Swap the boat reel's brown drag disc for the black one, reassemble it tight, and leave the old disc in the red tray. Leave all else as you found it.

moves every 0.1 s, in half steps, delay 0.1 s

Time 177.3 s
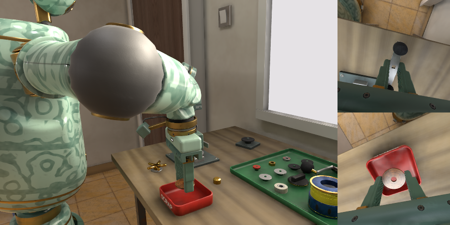C514 R506578382500600500470500595044e488505314 L514576482500600500589500545017e453535517

R500530504
R498536501
R500536500
R500528500
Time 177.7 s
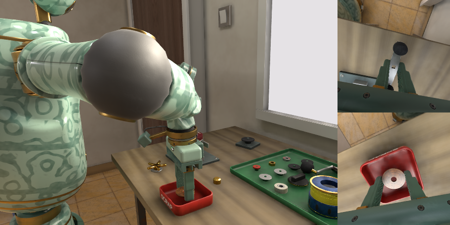C514 R505585383500600500470500595044e490506316 L514576482500600500589500545017e453535517

R500516500
hold
R497502499
hold
R500500500
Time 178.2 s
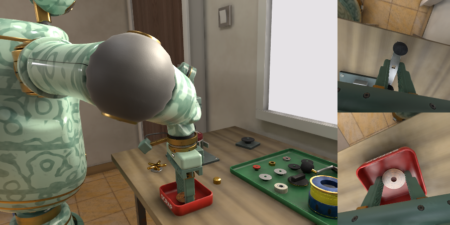C514 R506587383500600500470500595044e491507317 L514576482500600500589500545017e453535517

hold
hold
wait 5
R500500500500500500510
R500500500500500500509
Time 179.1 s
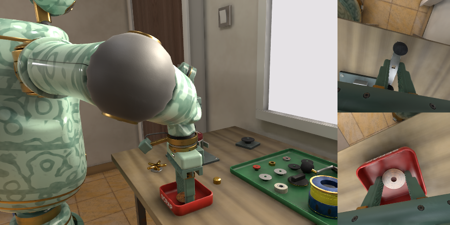C514 R506587383500600500470500595044e491507317 L514576482500600500589500545017e453535517

hold
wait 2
R497488499501500497500
R497472499502500495500
R500442500501500493500
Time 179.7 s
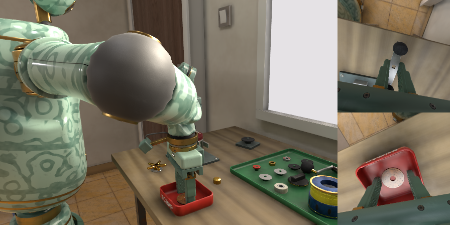C514 R506587383500600500470500595053e491507316 L514576482500600500589500545017e453535517

R500410500501500493500
R501394502502500495500
R502394505502500495500
R517418523502500495500
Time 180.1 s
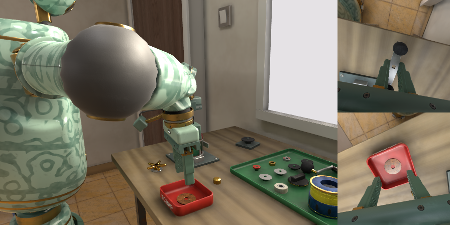C514 R506570383505600502470500595053e486505313 L514576482500600500589500545017e453535517

R537450549501500493507
R556478574501500493500
R566492587502500495500e577466582
R570498589502500495500e571470587
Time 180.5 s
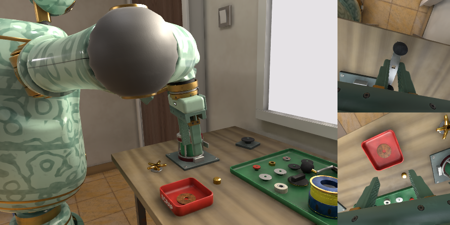C514 R513558392510599503470500595060e494500320 L514576482500600500589500545017e453535517

R571496591503500492500e564478590
R570498594503500492500e556492589
R572498595503500492500
R571498593503500492500
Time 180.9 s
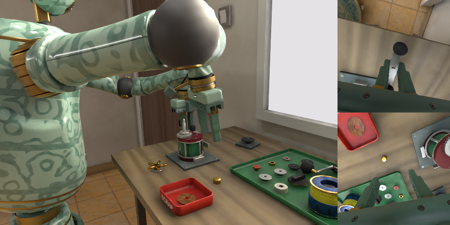C514 R528558411514599504470500596060e508495338 L514576482500600500589500545017e453535517

R571498591503500492500
R571498593505500491500
R571498593505500491500
R571498593503500492500
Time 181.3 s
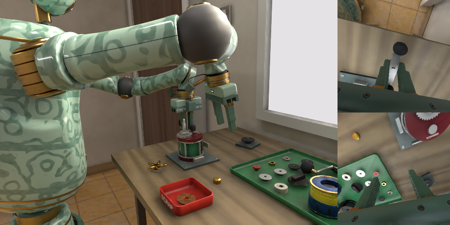C514 R543558431518598505471500596060e516495358 L514576482500600500589500545017e453535517

R571498593503500492500
R571498593503500492500
R572498591502500490500
R567504584502498490500
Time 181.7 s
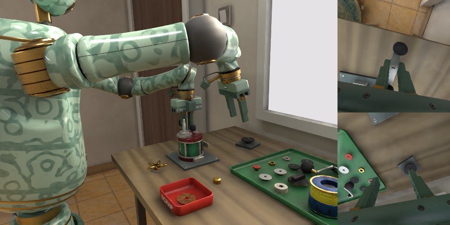C514 R557558450522597507471500596060e518496380 L514576482500600500589500545017e453535517

R558516573503498492500
R540544550503500492500
R521578523502500490500
R509584505504500489500
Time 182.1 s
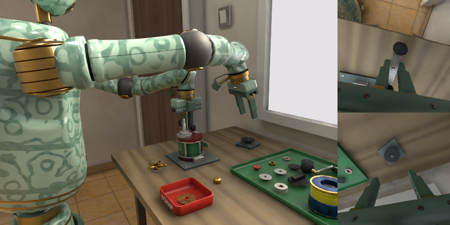C514 R569563466527596508470500595060e514502401 L514576482500600500589500545017e453535517

R505566498505500491500
R504538498502500495500
R500516500
hold
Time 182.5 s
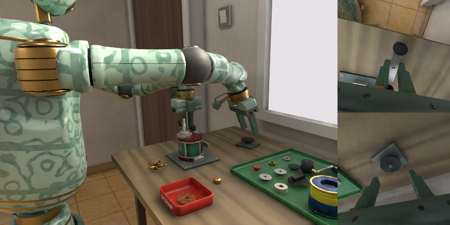C514 R570576466532594510470500595060e514510401 L514576482500600500589500545017e453535517

hold
hold
hold
R496504495
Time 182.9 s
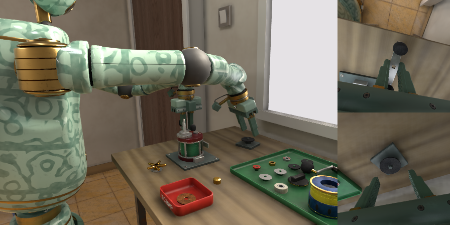C514 R570577466532594510470500595060e514510401 L514576482500600500589500545017e453535517

R493512490
R494528492
R498538496
R500530500
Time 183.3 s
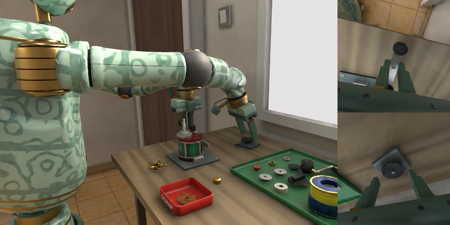C514 R569581465532594510470500595060e514512400 L514576482500600500589500545017e453535517

hold
hold
R497498499499500498460
R497498499499500498460
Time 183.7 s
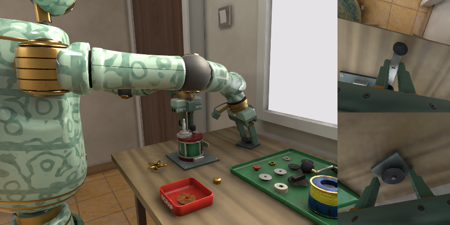C514 R570584465532594510470500595058e514514400 L514576482500600500589500545017e453535517

R500498500500500500460
R500498500500500500490
R498498501500500500490
R497498499500500500490
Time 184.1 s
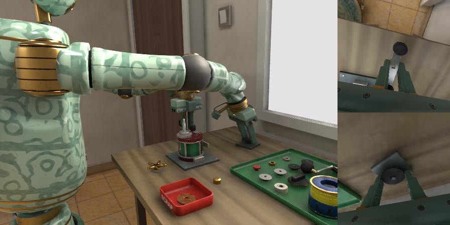C514 R570584465533594510470500595045e514514401 L514576482500600500589500545017e453535517

hold
hold
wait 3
R500484500
R500470500
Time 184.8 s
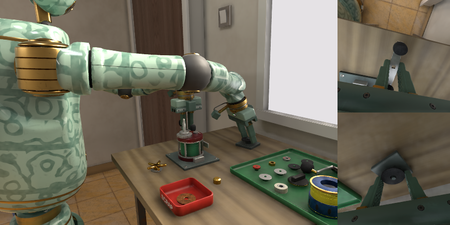C514 R569584465532594510470500595045e514514400 L514576482500600500589500545017e453535517

R500460500
R497462499
R497462499
R497456499
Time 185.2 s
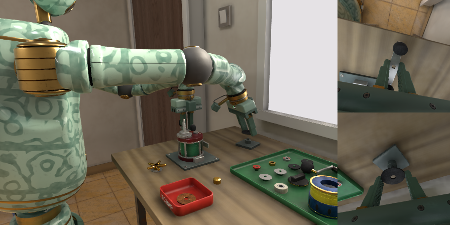C514 R570576465533594510470500595045e515510399 L514576482500600500589500545017e453535517

R494432496
R486410493
R469404483
R450414472e507448442
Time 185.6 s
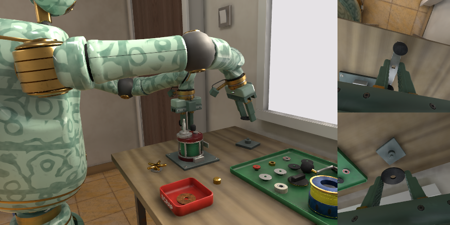C514 R568561464533594510470500595045e516502396 L514576482500600500589500545017e453535517

R432436455
R419456446
R411478441
R407492442
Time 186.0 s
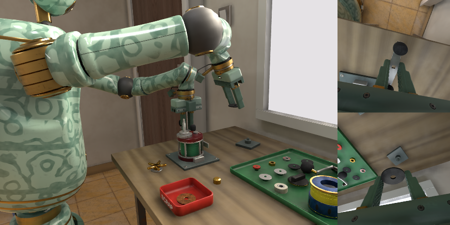C514 R553549455533594510470500595045e517492382 L514576482500600500589500545017e453535517

R402500451
R398500462
R393500470
R389502477
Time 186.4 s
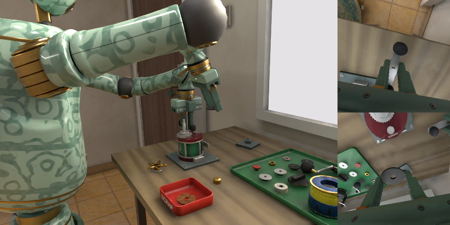C514 R533548446533594510470500595045e516488369 L514576482500600500589500545017e453535517

R395504479
R410506478
R438516483
R468524492
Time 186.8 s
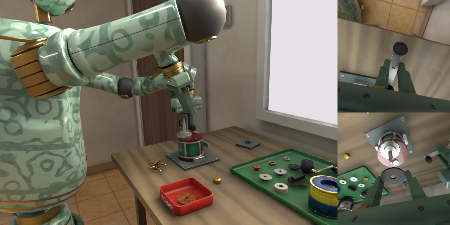C514 R513549441533594510470500595045e515486367 L514576482500600500589500545017e453535517

R488520497
hold
hold
hold
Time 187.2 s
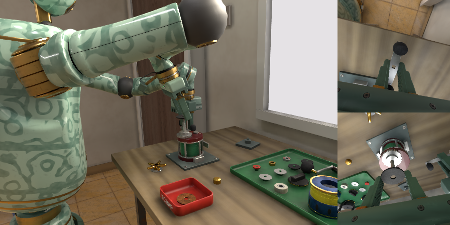C514 R511552440532594510470500595045e516488367 L514576482500600500589500545017e453535517

R500512500
R499524503
R498518501502500499500
R498506501
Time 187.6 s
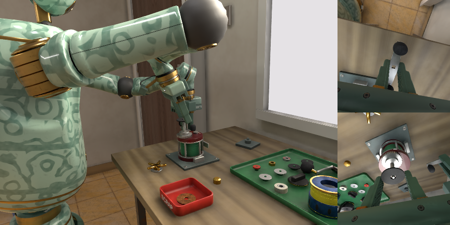C514 R511556441532594510470500595045e516489368 L514576482500600500589500545017e453535517

hold
hold
R500500500
R498504501
R497506499
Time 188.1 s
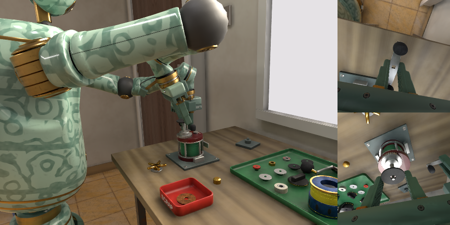C514 R511556441532594511470500595045e516490368 L514576482500600500589500545017e453535517

R497508499
hold
hold
hold
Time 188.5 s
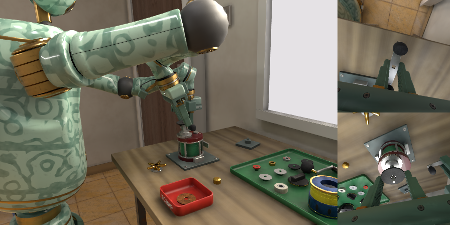C514 R511557441532594511470500595045e517491368 L514576482500600500589500545017e453535517

hold
hold
R497500499
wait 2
R497514499
R497526499
R497532499
R497530499
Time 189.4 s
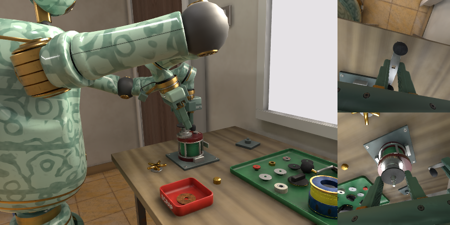C514 R511560441533594511470500595045e517492368 L514576482500600500589500545017e453535517

R497518499
hold
hold
R497500499500500500515
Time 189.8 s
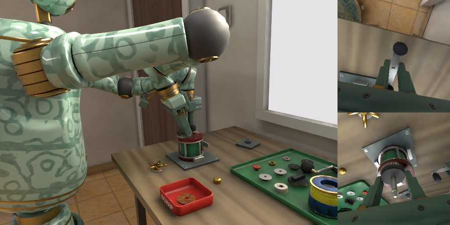C514 R511564441532594511470500595045e517495369 L514576482500600500589500545017e453535517

hold
R498498501
hold
R500496500
R497484499498500505500
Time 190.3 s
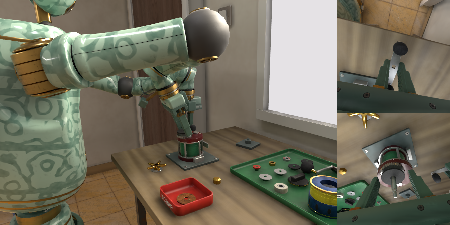C514 R510564441532594511470500595060e517495369 L514576482500600500589500545017e453535517

R497466499497500508500
R495442498496500511500e495474489
R491430495497500512500e493470488
R473446483497500512500e494476481
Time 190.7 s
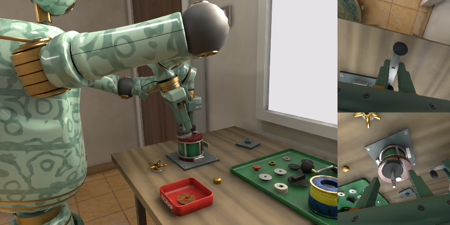C514 R510558440528596509470500595060e517491368 L514576482500600500589500545017e453535517

R451472469496500511506e495488483
R430490454496500511500
R417502445496500511500
R419520444495500513500
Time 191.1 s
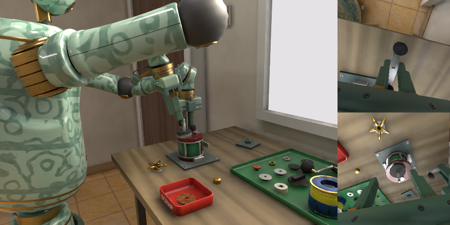C514 R501550435520598507470500595066e515488364 L514576482500600500589500545017e452535517

R432542454495500513500
R455570472497500512500
R477592488497500512500
R491602495497500512500
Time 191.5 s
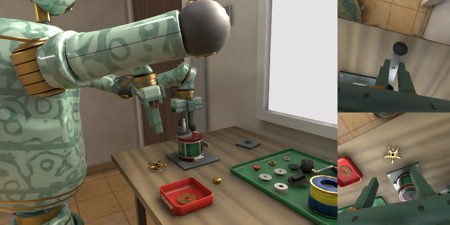C514 R487558425512599504470500595066e516494361 L514576482500600500589500545017e452535517

R497598497497500512500
R497574497496500511500
R496548500496500511500
R496522502
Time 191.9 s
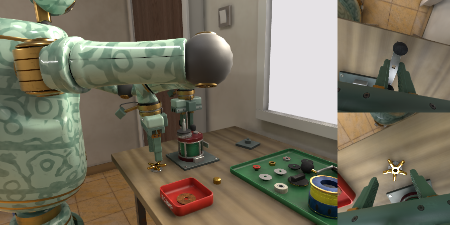C514 R486578425503600501470500595066e517506361 L514576482500600500589500545017e452535517

R498506501
hold
hold
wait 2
R502498499
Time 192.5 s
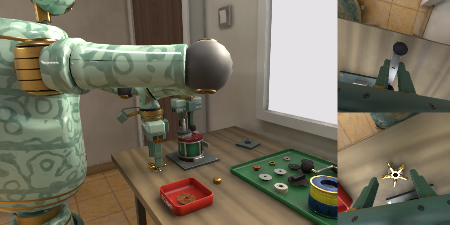C514 R486581425500600500470500595066e517508362 L514576482500600500589500545017e452535517

hold
hold
hold
R500506500
R502514499
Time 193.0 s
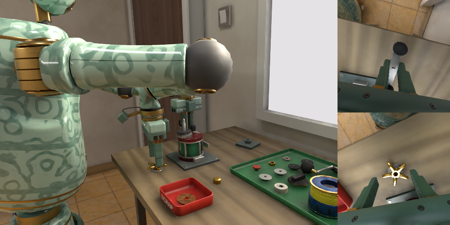C514 R486581425500600500470500595066e517508361 L514576482500600500589500545017e452535517

R502526499
R500534500
R499526498
R499510498
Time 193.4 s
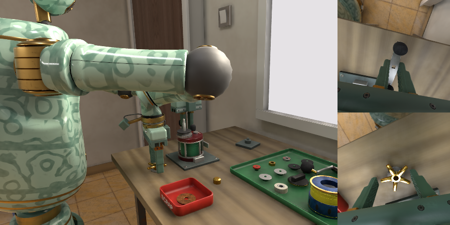C514 R487587425500600500470500595066e517511362 L514576482500600500589500545017e452535517

hold
hold
R498498501500500500460
R500498500500500500460
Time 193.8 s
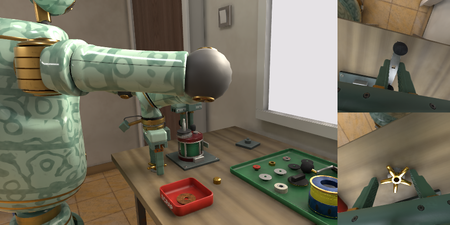C514 R487587424500600500470500595066e517512362 L514576482500600500589500545017e452535517

R500498500500500500460
R500500500500500500490
R498500501500500500490
R497500499500500500490
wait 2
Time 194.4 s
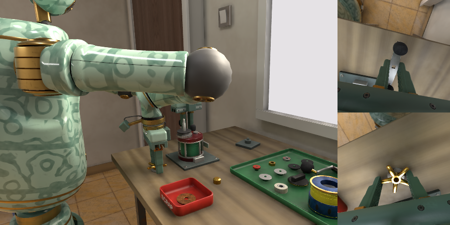C514 R487587425500600500470500595049e517512362 L514576482500600500589500545017e452535517

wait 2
R500480500
R500458500
R498426501
R497402499
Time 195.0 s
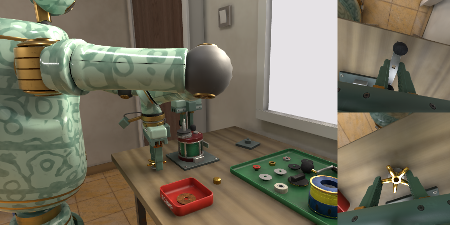C514 R487583425500600500470500595049e517509361 L514576482500600500589500545017e452535517

R497390499
R500388500
R509394505
R522406515
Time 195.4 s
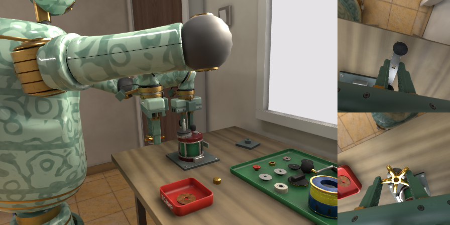C514 R487562425500600500470500595049e516497359 L514576482500600500589500545017e452535517

R551434532
R576466550
R588488555
R584498553
